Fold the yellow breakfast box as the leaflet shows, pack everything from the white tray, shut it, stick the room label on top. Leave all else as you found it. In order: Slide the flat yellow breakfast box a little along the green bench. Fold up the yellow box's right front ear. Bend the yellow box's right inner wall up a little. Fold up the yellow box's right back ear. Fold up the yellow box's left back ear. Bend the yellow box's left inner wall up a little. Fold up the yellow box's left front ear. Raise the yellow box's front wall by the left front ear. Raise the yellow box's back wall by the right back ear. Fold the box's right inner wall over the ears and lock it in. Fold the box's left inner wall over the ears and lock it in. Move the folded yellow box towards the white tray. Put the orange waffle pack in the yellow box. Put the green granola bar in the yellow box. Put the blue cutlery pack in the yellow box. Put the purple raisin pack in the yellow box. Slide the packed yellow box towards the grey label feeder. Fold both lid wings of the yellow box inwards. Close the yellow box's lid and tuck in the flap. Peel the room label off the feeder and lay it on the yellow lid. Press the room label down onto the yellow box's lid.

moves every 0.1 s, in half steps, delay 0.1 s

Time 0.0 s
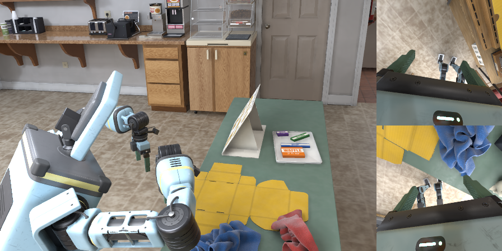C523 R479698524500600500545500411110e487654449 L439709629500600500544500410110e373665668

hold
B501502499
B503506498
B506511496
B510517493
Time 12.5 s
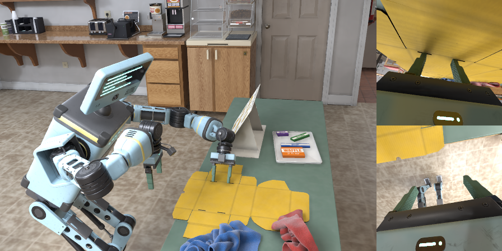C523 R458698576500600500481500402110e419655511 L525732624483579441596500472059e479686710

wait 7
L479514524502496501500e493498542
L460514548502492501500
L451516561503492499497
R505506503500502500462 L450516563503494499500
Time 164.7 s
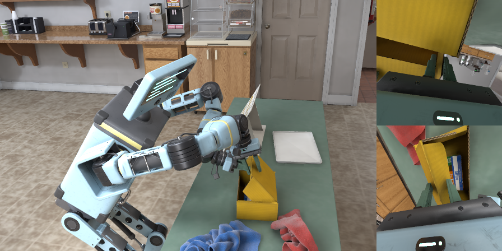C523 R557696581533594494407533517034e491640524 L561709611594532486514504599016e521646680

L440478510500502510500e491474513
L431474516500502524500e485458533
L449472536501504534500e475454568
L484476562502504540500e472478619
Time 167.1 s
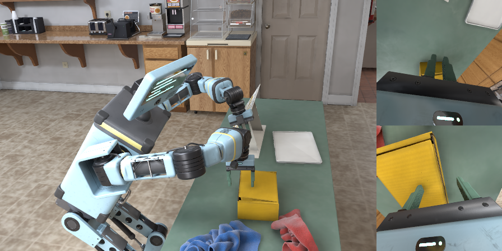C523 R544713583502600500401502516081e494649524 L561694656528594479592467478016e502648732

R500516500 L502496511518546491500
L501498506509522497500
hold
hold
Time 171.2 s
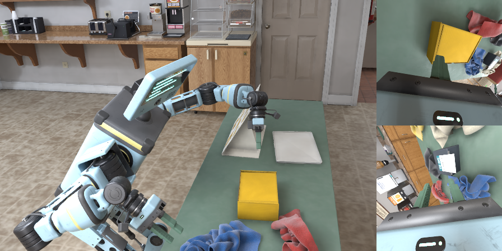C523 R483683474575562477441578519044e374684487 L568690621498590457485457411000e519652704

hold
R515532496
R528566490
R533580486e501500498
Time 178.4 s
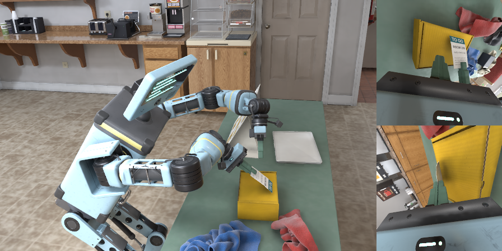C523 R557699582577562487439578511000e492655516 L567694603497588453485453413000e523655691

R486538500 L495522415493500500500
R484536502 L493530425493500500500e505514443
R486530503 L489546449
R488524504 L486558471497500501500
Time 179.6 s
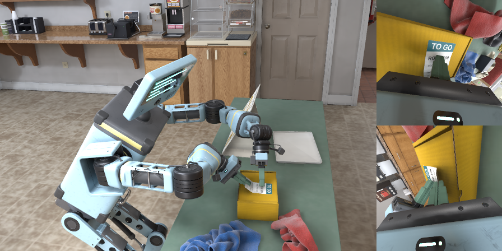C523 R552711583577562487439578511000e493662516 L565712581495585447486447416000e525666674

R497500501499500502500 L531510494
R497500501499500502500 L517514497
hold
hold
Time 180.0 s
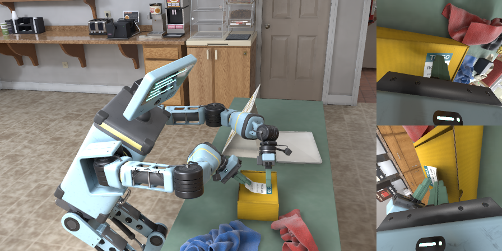C523 R552711583577562486439579511000e493662516 L571712580495585447486447416000e524667668

R497500501500500500524
hold
hold
L504514501501500498500
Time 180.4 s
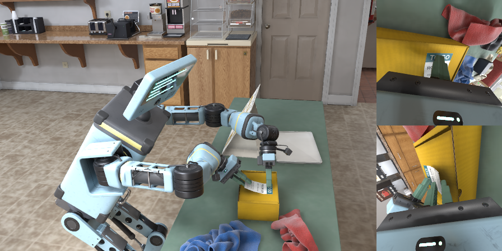C523 R552711583578561486439579511019e493662517 L571712579495585447486447416000e524667668

R500496500
R497488501
R492486502
R484492502
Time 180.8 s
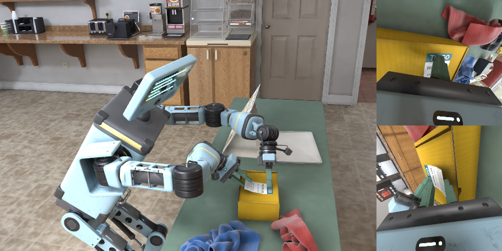C523 R551709583578562486439579511024e493661516 L571712579496585447485447417000e524667668

R476494503
R472492505
R475486505499500502476
R479480503
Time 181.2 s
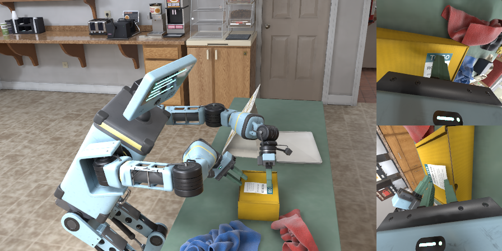C523 R546707584578562486439579511024e493660516 L571712579496585447485447417000e524667668

R508482498502500501500
R554496491e498494499
R584514487e502504504
R587534486
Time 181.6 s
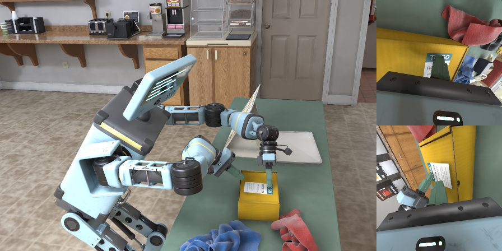C523 R548704583577562486439578511000e492658516 L571712579496585447485447417000e524667668

R566544489
R534544492
R503532499
R478516504
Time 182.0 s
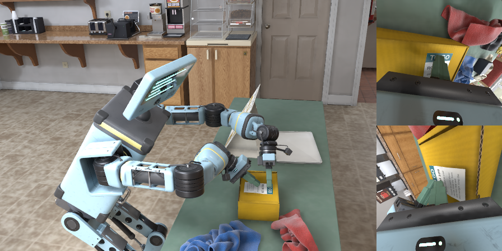C523 R562712581577562486438578511000e494663518 L571712579496585447485447417000e524667668

R462508506
R459506506
R462504506
R465502505
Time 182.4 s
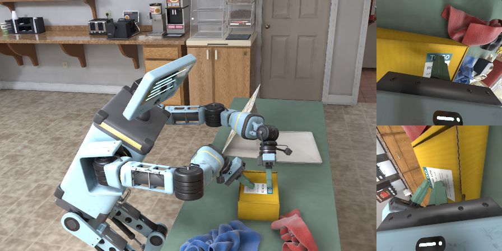C523 R555713582577562487439578511000e493664517 L571712579496585447485447417000e524667668

R472492505
R483476503
R492472502e497476498
hold
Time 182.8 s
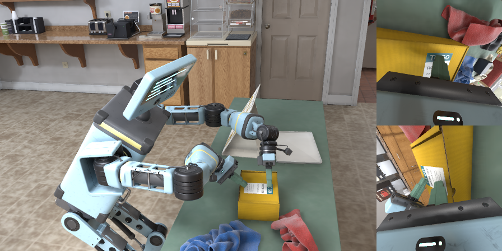C523 R548711583577562487439578511000e493663516 L571712579496585447485447417000e524667668

hold
hold
hold
hold
hold
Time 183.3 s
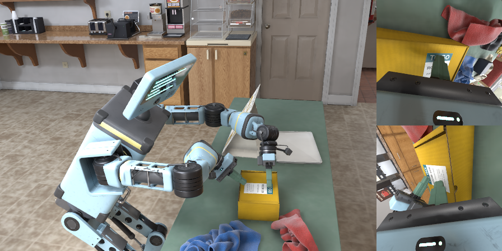C523 R548709583577562487439578511000e493661516 L571712579496585447485447417000e524667668

R504502501
hold
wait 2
R497460493 L500472507
R491422484500500500540 L498434518503500499540
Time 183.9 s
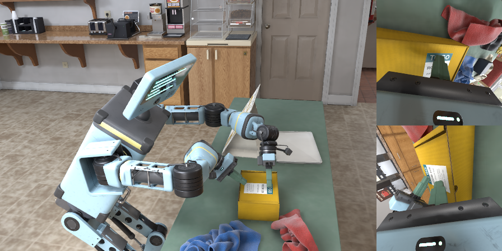C523 R548709584577562487439578511000e493661516 L571712579496585447485447417000e524667668

R478416468500500500540 L491416538500500500540
R463432451500500500540 L482430558500500500540
R456444434500500500539 L479442577500500500540
R450452425e434474431 L475450587500500500528
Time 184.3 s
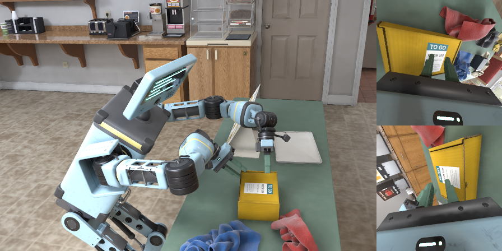C523 R544693577577562487439578511035e487653509 L570698587496585448485448416032e524659677

R446454422e424478427 L474452591e485472596
R450458427e424488434 L476456585e483476585
R470474455 L486470553e486482549
R490492483 L494492520501502503500e495494514
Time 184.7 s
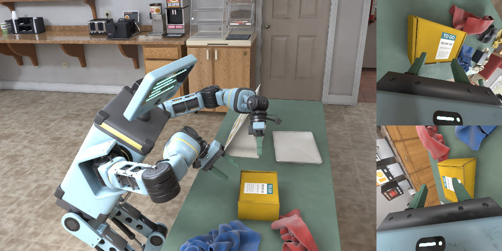C523 R533683561578562487439579511060e471648493 L565687606497585447485448416060e521654697

hold
hold
hold
hold
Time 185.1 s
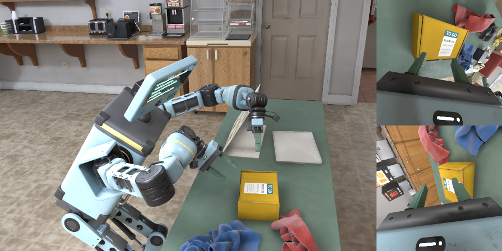C523 R531682558577562486439578511060e469649492 L564686609496585448485448416060e521653699

hold
R500500500
hold
R497500501
hold
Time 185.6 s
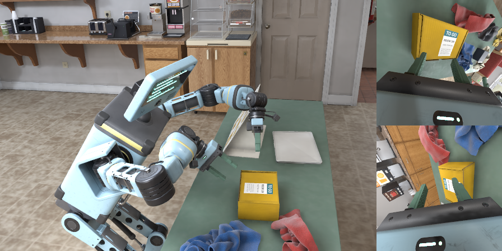C523 R531682558577562486439578511060e469649492 L564686609496585448485448416060e521653699

hold
hold
hold
hold
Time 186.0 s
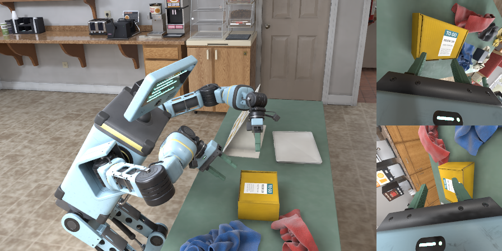C523 R531682559577562486439579511060e469649492 L564686609496585448485448416060e521653699

hold
hold
hold
hold
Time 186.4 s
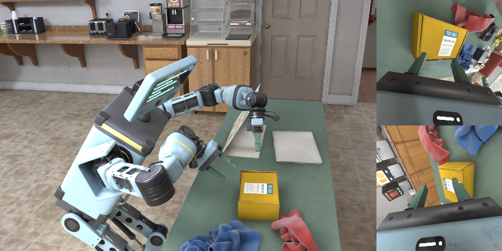C523 R531682559577562486439578511060e469649492 L564686609496585448485448416060e521653699

done
